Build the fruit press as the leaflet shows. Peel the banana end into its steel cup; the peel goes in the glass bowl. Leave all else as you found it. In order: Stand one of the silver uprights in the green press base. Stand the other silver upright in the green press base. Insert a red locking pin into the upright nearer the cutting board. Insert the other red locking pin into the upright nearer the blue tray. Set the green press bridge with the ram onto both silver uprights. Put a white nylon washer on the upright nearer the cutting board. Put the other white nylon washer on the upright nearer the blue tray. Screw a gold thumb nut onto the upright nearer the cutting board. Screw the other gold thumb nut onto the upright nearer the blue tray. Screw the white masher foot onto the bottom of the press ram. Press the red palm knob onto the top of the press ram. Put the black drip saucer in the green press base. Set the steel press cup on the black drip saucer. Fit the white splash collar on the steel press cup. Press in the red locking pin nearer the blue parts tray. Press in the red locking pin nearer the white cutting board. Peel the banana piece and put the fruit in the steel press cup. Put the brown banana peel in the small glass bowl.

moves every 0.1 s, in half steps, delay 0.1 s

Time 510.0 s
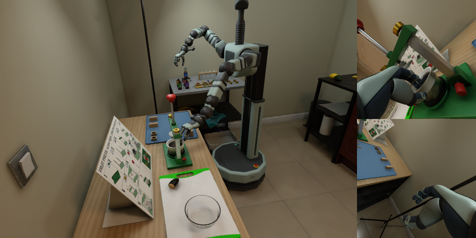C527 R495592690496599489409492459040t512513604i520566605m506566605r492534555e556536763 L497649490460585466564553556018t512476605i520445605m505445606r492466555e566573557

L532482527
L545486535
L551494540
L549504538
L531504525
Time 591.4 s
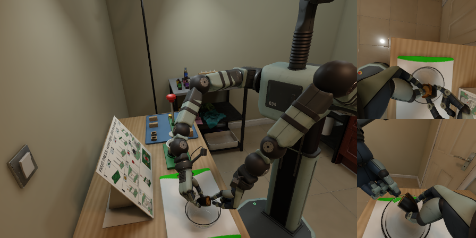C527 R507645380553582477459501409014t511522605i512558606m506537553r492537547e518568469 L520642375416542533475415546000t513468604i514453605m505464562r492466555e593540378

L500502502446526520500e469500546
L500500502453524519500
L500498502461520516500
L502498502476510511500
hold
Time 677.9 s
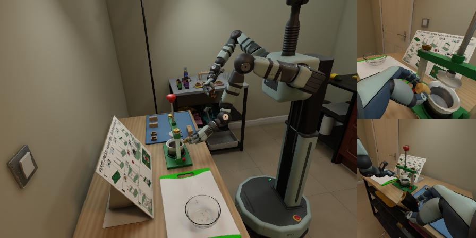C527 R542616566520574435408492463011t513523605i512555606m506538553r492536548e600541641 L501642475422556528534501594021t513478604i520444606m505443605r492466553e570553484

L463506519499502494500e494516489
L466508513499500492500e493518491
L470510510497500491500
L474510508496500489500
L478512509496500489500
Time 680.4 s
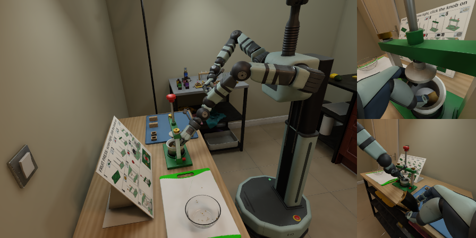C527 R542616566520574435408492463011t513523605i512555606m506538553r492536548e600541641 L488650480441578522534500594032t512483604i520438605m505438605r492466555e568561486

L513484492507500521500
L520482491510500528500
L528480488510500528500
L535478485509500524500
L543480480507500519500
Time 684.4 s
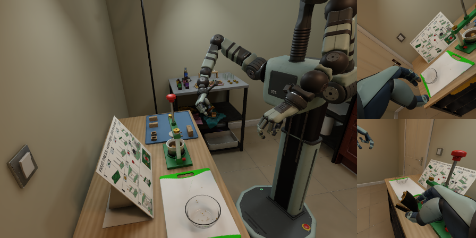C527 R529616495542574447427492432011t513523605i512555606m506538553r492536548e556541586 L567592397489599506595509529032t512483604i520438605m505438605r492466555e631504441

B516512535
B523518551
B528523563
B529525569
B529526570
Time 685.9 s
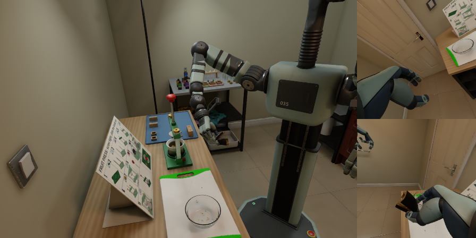C527 R531616428558574465456492410011t513523605i512555606m506538553r492536548e524541522 L601592350488599501579509561032t512483604i520438605m505438605r492466555e646504413

hold
hold
hold
hold
R489510476505500505500
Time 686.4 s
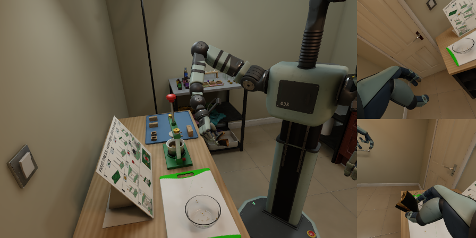C527 R531616428558574465456492410011t513523605i512555606m506538553r492536548e524541522 L601592349488599501579509561032t512483604i520438605m505438605r492466555e646504413

R478522448511502510500
R469532426514502514500
R466534420514504516500
R466534420514504516500
R467534422516504517500
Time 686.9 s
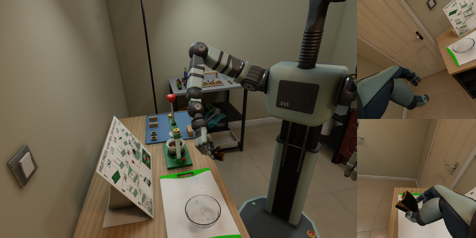C527 R522624410548583473455497411011t513523605i512555606m506538553r492536548e520539498 L601592349488599502579508561032t512483604i520438605m505438605r492466555e646504413

R468534420516502517500
R466534418514502516500
R464534418514504516500
R466534420514504516500
R468530428514504516500
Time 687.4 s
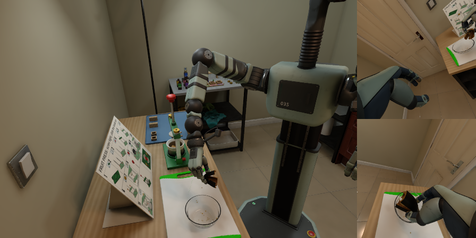C527 R513634389536592484453503412011t513523605i512555606m506538553r492536548e523544471 L601592349488599501579508561032t512483604i520438605m505438605r492466555e646504413

R473526441512502514500
R485514463507502509500
hold
hold
hold
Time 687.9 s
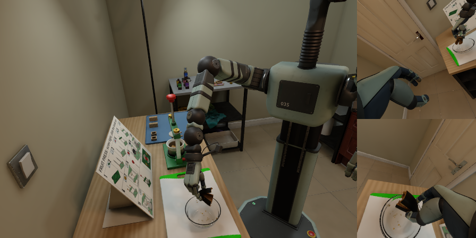C527 R509638380529595488451504413011t513523605i512555606m506538553r492536548e527548461 L601592349488599501579509561032t512483604i520438605m505438605r492466555e646504413

hold
hold
hold
hold
hold
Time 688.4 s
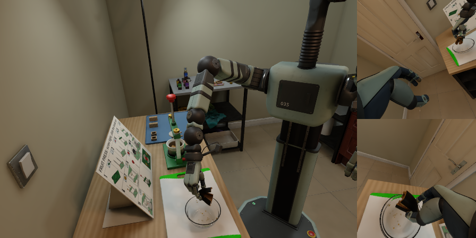C527 R509638380529595488451504413011t513523605i512555606m506538553r492536548e527548461 L601592349488599502579508561032t512483604i520438605m505438605r492466555e646504413

hold
hold
hold
hold
hold
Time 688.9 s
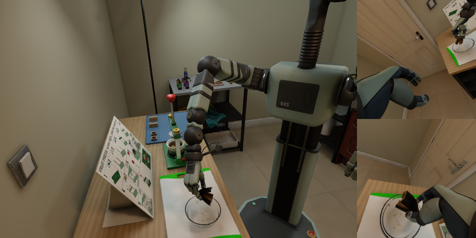C527 R509638381529595488451504413011t513523605i512555606m506538553r492536548e527548461 L601592349488599502579509561032t512483604i520438605m505438605r492466555e646504413

hold
hold
hold
R495522503
R491546505500498500500
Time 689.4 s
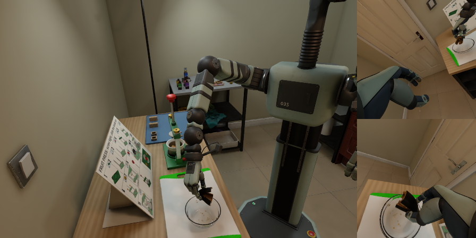C527 R508641381529595489452504413011t513523605i512555606m506538553r492536548e526549461 L601592349488599502579509561032t512483604i520438605m505438605r492466555e646504413

R489560506
R489556504
R495548503
R500540502
R502534500
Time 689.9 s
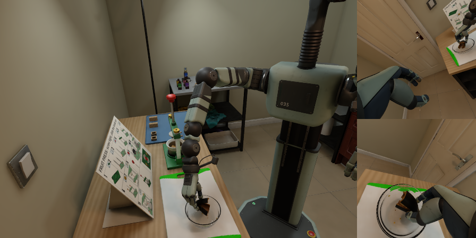C527 R506653381529595489452505412011t513523605i512555606m506538553r492536548e524560458 L601592349488599502579508561032t512483604i520438605m505438605r492466555e646504413

R502532500
R502526502
R502516502
R502506502
hold
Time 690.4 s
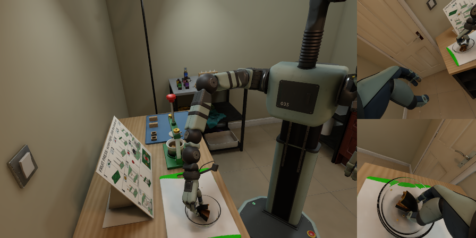C527 R506659381529595489452504412011t513523605i512555606m506538553r492536548e524565457 L601592349488599502579508561032t512483604i520438605m505438605r492466555e646504413

hold
hold
hold
R504502499t500507499i501492498m500499501
R508504499t500503499i500497499m500500501
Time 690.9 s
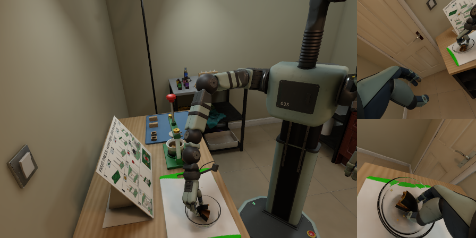C527 R507659381529595489452504412011t513523605i512555606m506538554r492536548e524565457 L601592349488599502579509561032t512483604i520438605m505438605r492466555e646504413

Rt500500499i500501500m500501500
Rt500499500m500501499
hold
Rt500499500i500501500
Rt500498500i500502500
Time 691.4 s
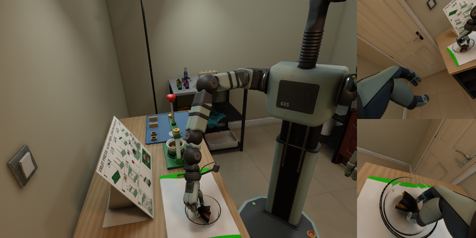C527 R507660381529595489452504412014t512521605i512557606m506538553r492536548e525565457 L601592349488599502579509561032t512483604i520438605m505438605r492466555e646504413

R502498500t500495500i500506500m500500502r500499502
Rt500492500i500508499m500499504r500499504
Rm500500505r500499504
Rt500497500i500503499m499500505r500499504
Rm499499504r500499504
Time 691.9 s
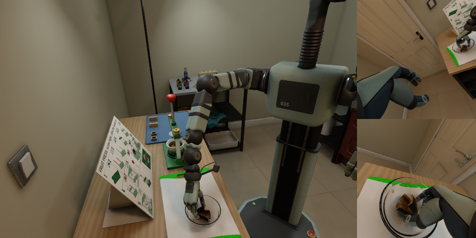C527 R507660381529595489452504412025t512514605i512565605m506538558r492535552e525565457 L601592349488599502579509561032t512483604i520438605m505438605r492466555e646504413

Rm500499503
Rm500499503
Rr500500501
hold
hold
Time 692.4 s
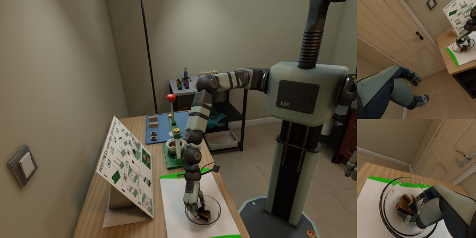C527 R507660381529595489452504412024t512514605i512565605m505537562r492534555e525565457 L601592349488599502579509561032t512483604i520438605m505438605r492466555e646504413

hold
hold
hold
R502488502
R499476504
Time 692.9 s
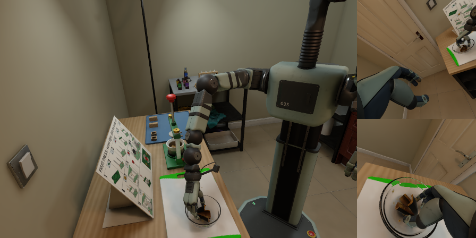C527 R507659381529595489452504412024t512514605i512565605m505537562r492534555e525565457 L601592349488599502579508561032t512483604i520438605m505438605r492466555e646504413

R499468504
R500462502
R502444502
R504424503
R513406510
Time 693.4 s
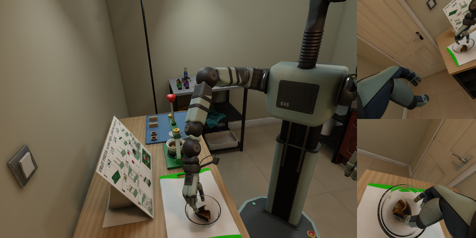C527 R507647381529595489452504412024t512514605i512565605m505537562r492534555e525555460 L601592349488599502579508561032t512483604i520438605m505438605r492466555e646504413

R525400522
R538404540
R550414554e515420561
R557424561
R559426562
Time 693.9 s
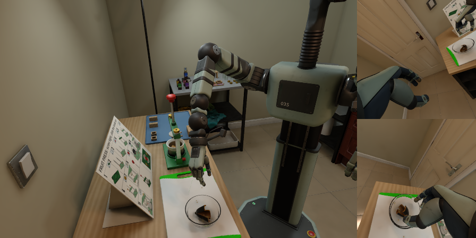C527 R517624391529595488452504412024t512514605i512565605m505537562r492534555e529533473 L601592349488599502579508561032t512483604i520438605m505438605r492466555e646504413

R554434559
R545444549500500500500
R528468529
hold
R502498500
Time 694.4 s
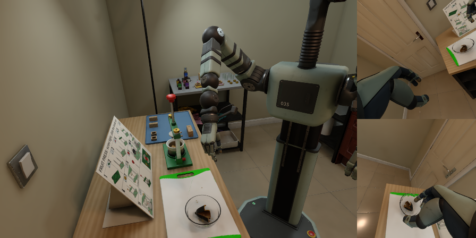C527 R526612402529595488452504412024t512514605i512565605m505537562r492534555e534523484 L601592349488599501579509561032t512483604i520438605m505438605r492466555e646504413

hold
hold
hold
hold
hold
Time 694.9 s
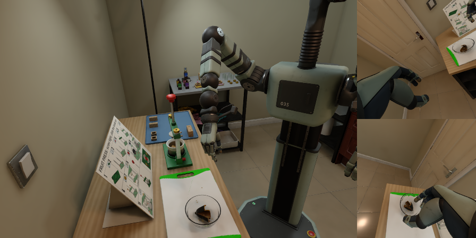C527 R526612401529595488452504412024t512514605i512565605m505537562r492534555e534522484 L601592349488599502579509561032t512483604i520438605m505438605r492466555e646504413

hold
hold
hold
hold
hold
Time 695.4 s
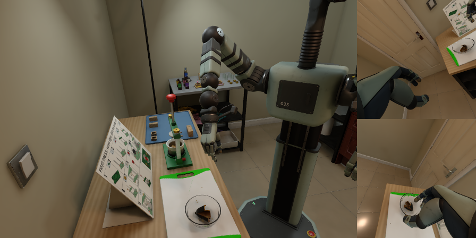C527 R526612401529595488452504412024t512514605i512565605m505537562r492534555e534523484 L601592349488599502579508561032t512483604i520438605m505438605r492466555e646504413

hold
hold
hold
hold
hold
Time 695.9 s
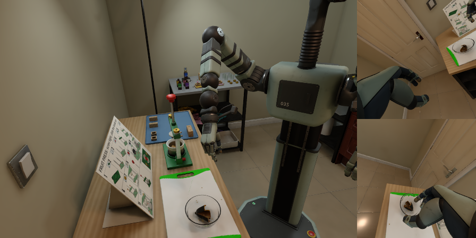C527 R526612401529595488452504412024t512514605i512565605m505537562r492534555e534522484 L601592349488599502579509561032t512483604i520438605m505438605r492466555e646504413

hold
hold
hold
hold
hold
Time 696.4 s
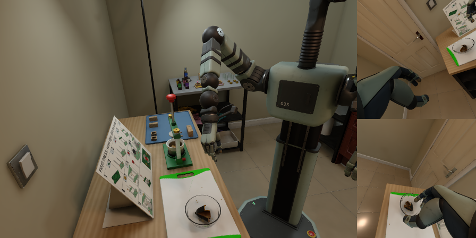C527 R526612401529595488452504412024t512514605i512565605m505537562r492534555e534522484 L601592349488599502579509561032t512483604i520438605m505438605r492466555e646504413

hold
hold
hold
hold
hold
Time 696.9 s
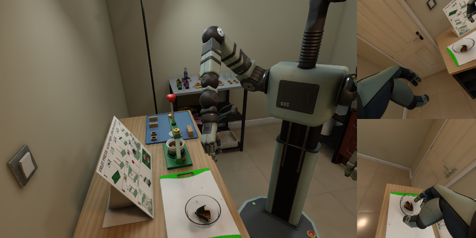C527 R526612401529595488452504412024t512514605i512565605m505537562r492534555e534522484 L601592349488599502579509561032t512483604i520438605m505438605r492466555e646504413

hold
hold
hold
hold
hold
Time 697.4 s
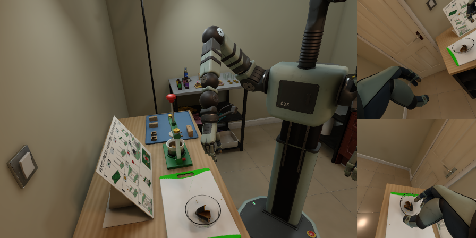C527 R526612401529595488452504412024t512514605i512565605m505537562r492534555e534522484 L601592349488599502579509561032t512483604i520438605m505438605r492466555e646504413

done
